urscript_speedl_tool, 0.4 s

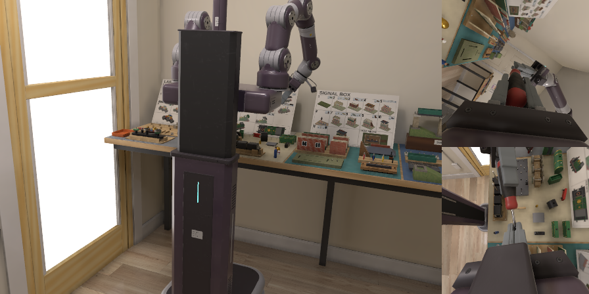R 296 265 1860, -53 84 13, 24 0 97, 5. L 199 264 1884, 97 8 -25, 17 -92 34, 31. Base. Camera 507, 1 26 97, 100 -3 0

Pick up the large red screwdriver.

speedl(in_tool([0.016, -0.004, 0.005, 0.00, -0.01, 0.00]), a=5) # right
rq_move(255) # right
speedl(in_tool([-0.005, 0.000, -0.017, -0.01, 0.00, 0.00]), a=5) # left
rq_move(199) # left
set_base([-0.103, 0.190, 0.087])
